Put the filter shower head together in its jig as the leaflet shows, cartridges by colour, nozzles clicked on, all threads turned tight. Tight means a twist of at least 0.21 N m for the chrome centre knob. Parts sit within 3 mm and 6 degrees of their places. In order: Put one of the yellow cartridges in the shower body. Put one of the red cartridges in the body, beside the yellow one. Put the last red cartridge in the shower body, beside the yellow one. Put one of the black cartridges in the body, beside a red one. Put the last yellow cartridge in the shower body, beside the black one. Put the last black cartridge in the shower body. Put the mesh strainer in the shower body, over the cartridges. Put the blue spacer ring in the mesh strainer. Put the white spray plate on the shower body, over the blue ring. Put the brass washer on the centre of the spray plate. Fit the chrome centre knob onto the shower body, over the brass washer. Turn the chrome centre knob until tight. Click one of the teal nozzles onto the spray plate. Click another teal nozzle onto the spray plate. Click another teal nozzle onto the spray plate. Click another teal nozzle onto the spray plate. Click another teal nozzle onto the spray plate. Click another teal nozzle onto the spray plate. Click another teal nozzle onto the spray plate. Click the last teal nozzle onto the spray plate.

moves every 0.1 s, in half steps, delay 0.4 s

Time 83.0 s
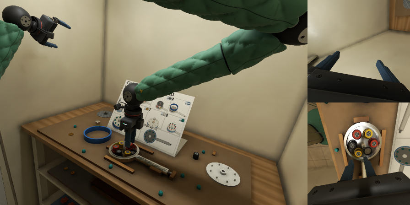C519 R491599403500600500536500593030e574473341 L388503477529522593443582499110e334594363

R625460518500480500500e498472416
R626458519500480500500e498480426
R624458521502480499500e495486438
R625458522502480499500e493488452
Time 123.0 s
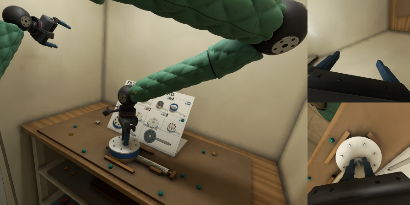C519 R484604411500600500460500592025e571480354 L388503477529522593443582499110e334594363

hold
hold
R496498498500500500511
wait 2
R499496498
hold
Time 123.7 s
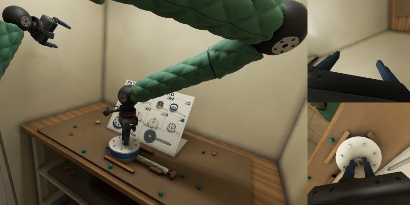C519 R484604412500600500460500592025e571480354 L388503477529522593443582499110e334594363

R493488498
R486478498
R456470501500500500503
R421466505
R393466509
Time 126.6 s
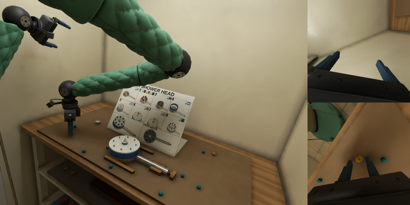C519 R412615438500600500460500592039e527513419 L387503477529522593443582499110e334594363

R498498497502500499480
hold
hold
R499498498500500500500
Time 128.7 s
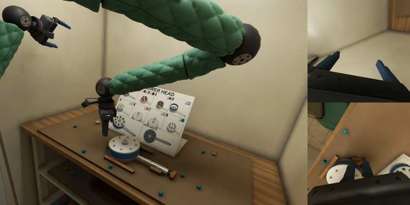C519 R465600418500600501460499591022e567484368 L388503477529522593443582499110e334594363

R515512493
R502510499
hold
R498498497
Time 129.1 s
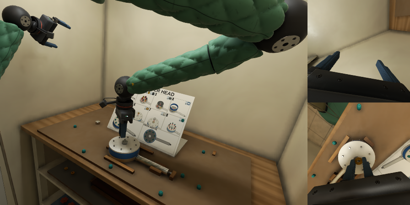C519 R483596411500600500460499592022e572477351 L388503477529522593443582499110e334594363

hold
hold
hold
hold
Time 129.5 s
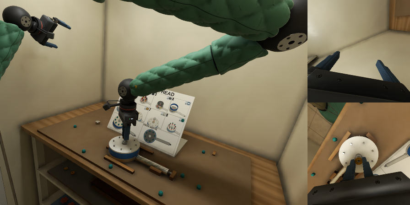C519 R484598412500600500460500592022e572478351 L388503477529522593443582499110e334594363

hold
hold
hold
hold
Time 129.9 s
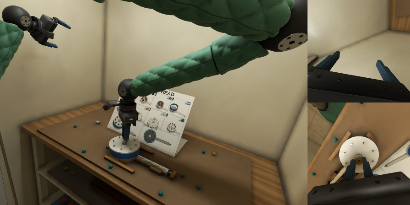C519 R484598411500600500460500592022e572478351 L388503477529522593443582499110e334594363

R499498498
hold
R497500500
R497504500
R499508498
R499508498
R499496498
hold
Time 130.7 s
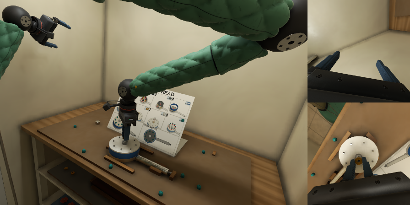C519 R484599412500600500460500592022e572478352 L388503477529522593443582499110e334594363

hold
hold
hold
hold
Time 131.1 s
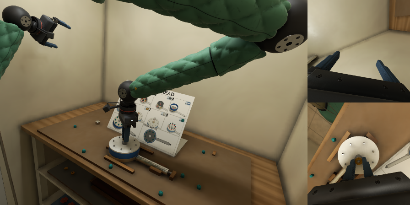C519 R484599412500600500460500592022e572478351 L388503477529522593443582499110e334594363

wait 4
R498496497
R498498497
R498502497
R498506497
R498506497
R499506498
R499508498
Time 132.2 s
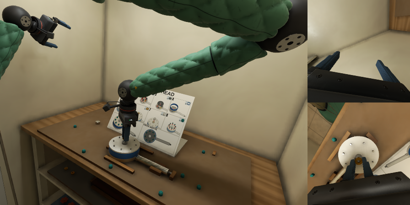C519 R484600411500600500460500592022e572478352 L388503477529522593443582499110e334594363

R498508497
R498506497
hold
R499496498
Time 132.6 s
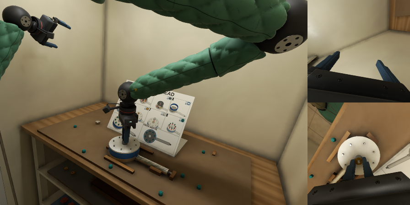C519 R484602411500600500460500592022e572479353 L388503477529522593443582499110e334594363

hold
hold
hold
hold
hold
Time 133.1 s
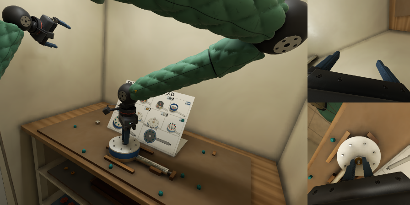C519 R484603411500600500460500592022e572479353 L388503477529522593443582499110e334594363

R498498497500500500511
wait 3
R497494500
R496482501
R490470507500500500509
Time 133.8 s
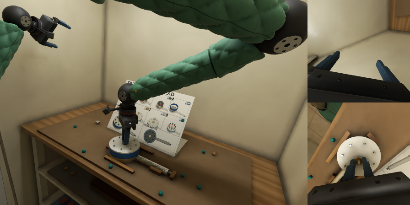C519 R484603411500600500460500592033e572479353 L388503477529522593443582499110e334594363

R470466530
R448470560
R431486584
R421502594
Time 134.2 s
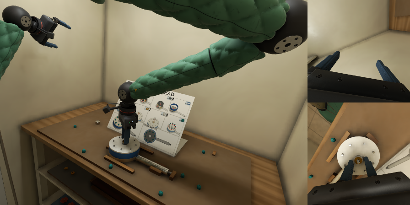C519 R483600412500600500460500592042e572479352 L388503477529522593443582499110e334594363

R418510596e448536626
R419508595
R418508596
R421508594
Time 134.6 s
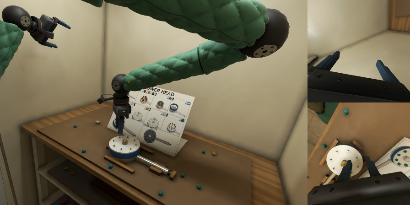C519 R470597428500600500460500592042e566485371 L388503477528522593443582499110e334594363

R418508596
R419508595e426524600
R426510587
R436512577
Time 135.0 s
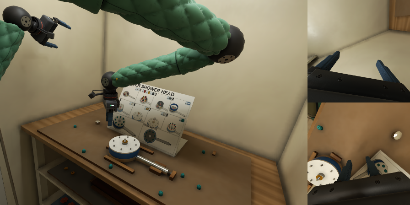C519 R454600449500600500460500592042e554492395 L388503477529522593443582499110e334594363

R455526553
R469534532
R487532513
R495522504
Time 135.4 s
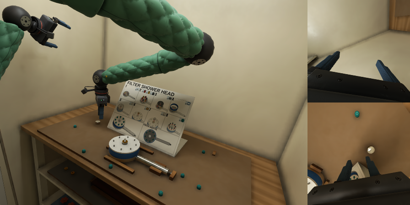C519 R438603468500600500460500592042e539497413 L388503477529522593443582499110e334594363

R499510498
hold
hold
R497500500500508500500
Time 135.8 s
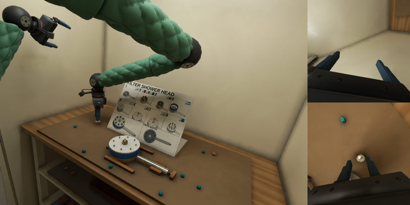C519 R434609473500600500460500592042e534501417 L388503477529522593443582499110e334594363

R498502501500518500500
R498506504500526500500
R498510504500530500500
R498514501500522500500
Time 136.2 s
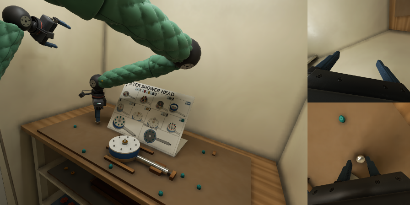C519 R434610473500600500462500592042e534501417 L388503477529522593443582499110e334594363

R498518501502512499500
R497520500e487508510
R499516498e487508510
R499508498
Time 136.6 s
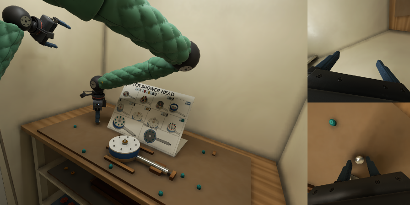C519 R434613474500600500479500598042e533504417 L388503477529522593443582499110e334594363

hold
hold
R499496496500500500477
hold
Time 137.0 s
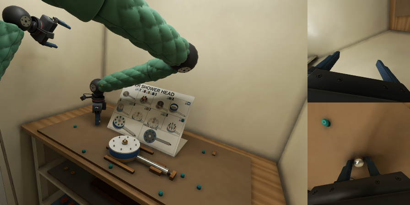C519 R434617475500600500481500598042e532505417 L388503477529522593443582499110e334594363

hold
hold
hold
hold
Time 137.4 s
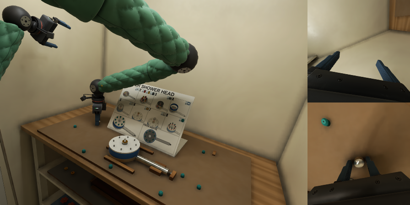C519 R434617474500600500481500598032e532505417 L388503477529522593443582499110e334594363

R501484494
R505472486500496500500
R516466465500478500500
R526464439499456498500
R538460418499442498500
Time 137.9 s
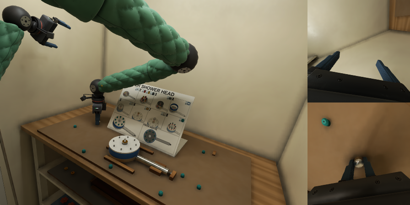C519 R435616474500600500481500598027e532505417 L388503477529522593443582499110e334594363

R544456406500434500500
R546458402498432501500e556454444
R547456403499432498500
R551460405499430498500
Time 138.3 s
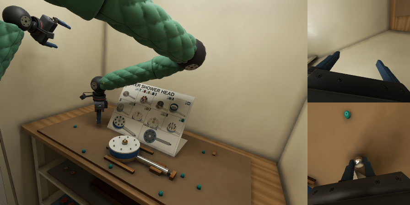C519 R440609463500600500455500589027e541499410 L388503477529522593443582499110e334594363

R556466412499430498500
R567470413497430500500
R575472414498432501500
R582478417500432500500
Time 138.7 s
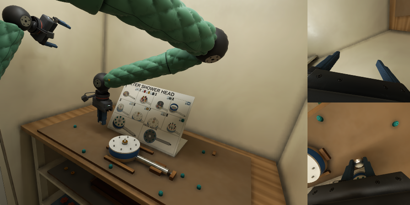C519 R450601443500600500418500557027e553490397 L388503477529522593443582499110e334594363

R586482421500432500500
R580486433499438498500
R572490442499444498500
R550498459500460500500
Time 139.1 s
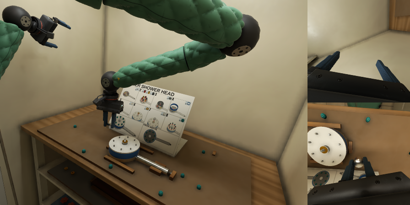C519 R469595423500600500400500503027e565481374 L388503477529522593443582499110e334594363

R530506474500474500500
R516512485499486498500
R505514494
R500508497
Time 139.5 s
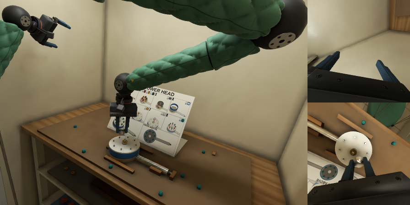C519 R481594413500600500405500470027e572476354 L388503477529522593443582499110e334594363

hold
hold
hold
hold
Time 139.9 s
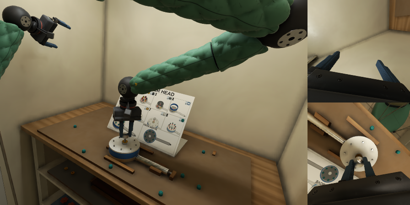C519 R484597412500600499407500464027e572476352 L388503477529522593443582499110e334593363

hold
hold
hold
hold
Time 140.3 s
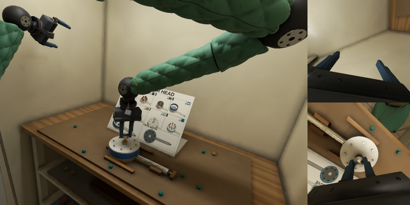C519 R484597411500600499406500465027e572476352 L388503477529522593443582499110e334594363

hold
R496498495
R496500495
R498504497
R499506498
R499508498
R499508498503500500500
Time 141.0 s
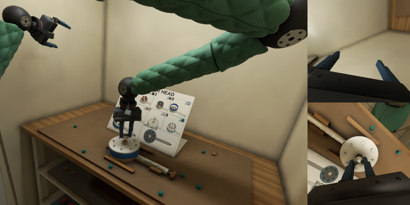C519 R484597411500600499406500465027e572476352 L388503477529522593443582499110e334594363

R499508498
R498506497
R496506498
R498496497
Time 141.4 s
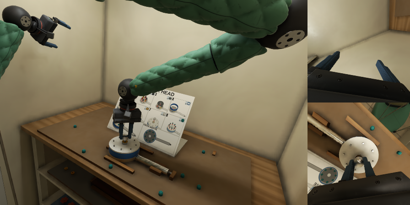C519 R484599411500600499407500465027e572476353 L388503477529522593443582499110e334594363

hold
hold
hold
hold
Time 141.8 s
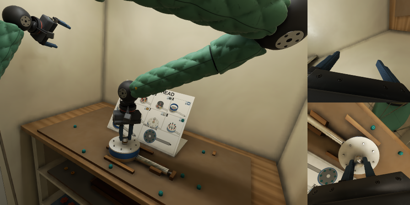C519 R484600411500600500406500465027e572477353 L388503477529522593443582499110e334593363

hold
R496498498499528498500
R496498498500560500500
R496498498500588500500
R498498497500606500500
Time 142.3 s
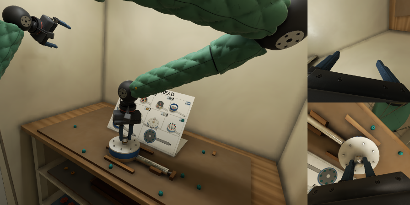C519 R484600411500600500406500465027e572477353 L388503477529522593443582499110e334594363

R498498497500614500500
R499498498500612500500
R499498498500614500500e498500507
R499498498500614500500
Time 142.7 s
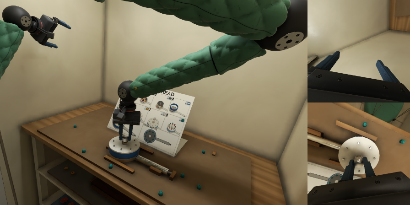C519 R484600411500600500401500512027e572478353 L388503477529522593443582499110e334594363

R497498500500614500500
R499498498500614500500
R499498498500616500500
R499498498500616500500
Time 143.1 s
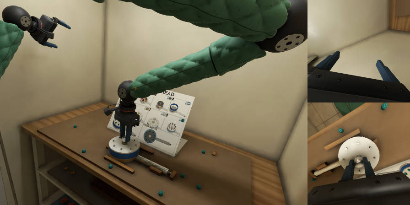C519 R484600411500600500442500581027e572478353 L388503477529522593443582499110e334593363

R499498498500616500500
R499498498500616500500e498500507
R499498498500614500500
R499498498500614500500
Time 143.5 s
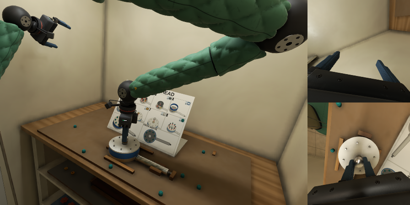C519 R484600411500600500520500598027e572479352 L388503477529522593443582499110e334593363

R498498497500616500500
R499498496500614500500
R499498496500612500500
R498498497500614500500
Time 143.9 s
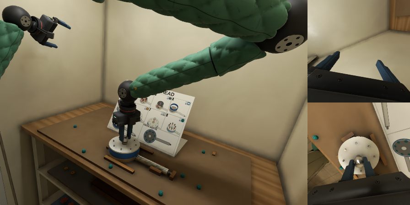C519 R484600412500600500587500550027e572479351 L388503477529522593443582499110e334593363

R498498497500616500500e498502507
R498498497500616500500
R498498497500614500500
R498498497500614500500
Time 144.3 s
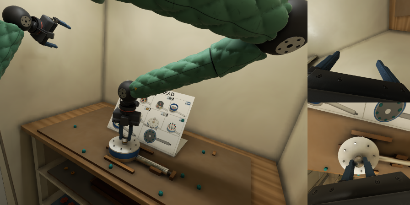C519 R484600412500600500595500470027e572480350 L388503477529522593443582499110e334593363

R498498497500612500500
R498498497500594500500
R498498497500572500500
R498498497500540500500
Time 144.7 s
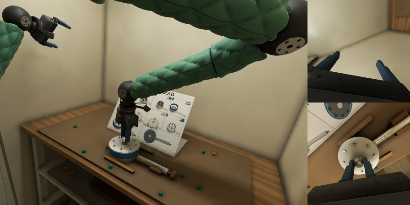C519 R484600412500600500541500409027e572480350 L388503477529522593443582499110e334594363

R498498497500516500500
hold
hold
R498498497500500500510
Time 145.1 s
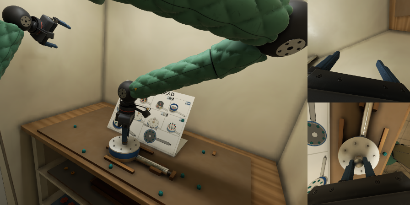C519 R484600411500600500481500402027e572481350 L388503477529522593443582499110e334594363

R498498497500500500509
hold
hold
R497498500500486500500
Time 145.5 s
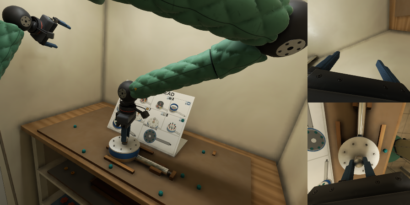C519 R484600411500600500478500402033e572481350 L388503477529522593443582499110e334594363

R497498500500460500500e499496511
R497498500500432500500
R499496498500408500500
R498498497500394500500
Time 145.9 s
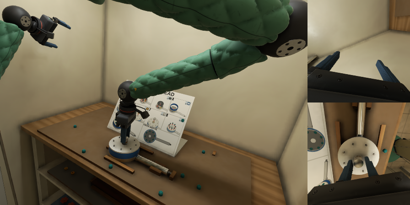C519 R484600411500600500482500402036e572481350 L388503477529522593443582499110e334594363

R498496497500388500500
R498496497500388500500
R498496497500388500500
R498498497500388500500e499496508
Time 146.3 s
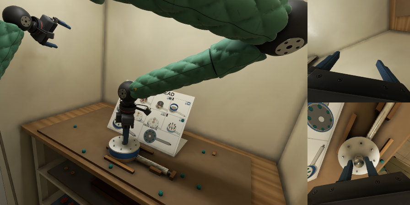C519 R484601411500600500542500409036e572480351 L388503477529522593443582499110e334594363

R499498498500388500500
R499498498500386500500
R498498497500388500500
R498496497500388500500
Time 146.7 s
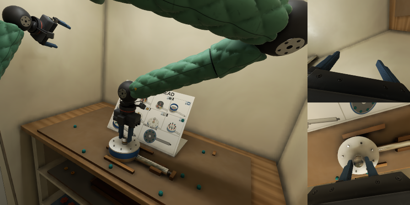C519 R484600411500600500595500468036e572480351 L388503477529522593443582499110e334594363

R498496497500386500500
R498498497500386500500e500496507
R499498498500390500500
R497496500500388500500
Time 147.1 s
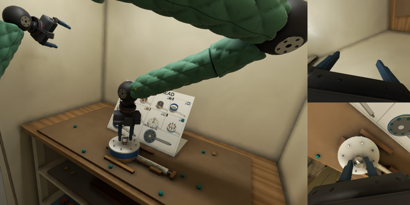C519 R484600411500600500588500548036e572479351 L388503477529522593443582499110e334593363

R498496497500386500500
R498498497500388500500e500494507
R499498498500390500500
R497496500500386500500
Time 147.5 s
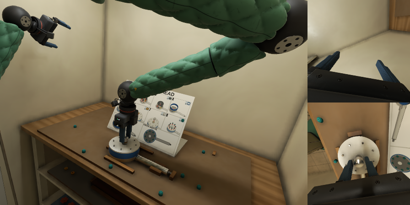C519 R484600411500600500525500597036e572479352 L388503477529522593443582499110e334594363

R499496498500386500500
R499496498500390500500
R499496498500388500500
R498498497500388500500e499494511
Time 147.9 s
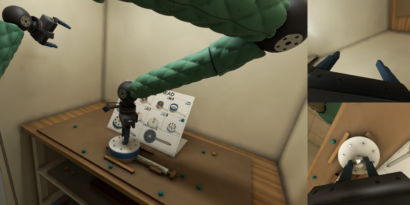C519 R484601411500600500446500584036e572478353 L388503477529522593443582499110e334594363

R498498497500396500500
R497496500500416500500
R498498497500442500500
R498498497500466500500
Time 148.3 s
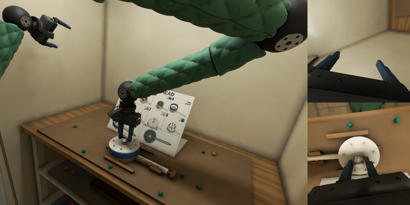C519 R484600411500600500402500518036e572478353 L388503477529522593443582499110e334594363

R498498497500484500483
R499496498
hold
hold
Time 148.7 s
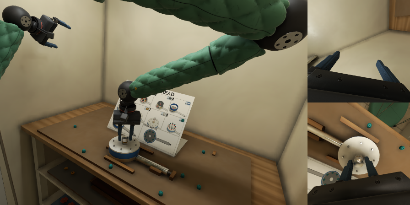C519 R484601411500600500404500472036e572477353 L388503477529522593443582499110e334594363

hold
hold
R498498497500512500500
R498498497500538500490
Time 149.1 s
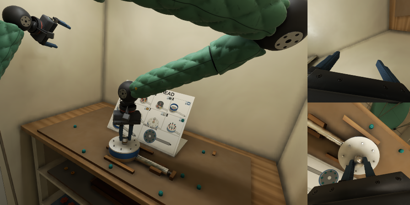C519 R484600411500600500405500470027e572477353 L388503477529522593443582499110e334594363

R498498497500566500500
R498498497500592500500
R498498497500608500500
R499498498500614500500e498500507
R499498498500612500500
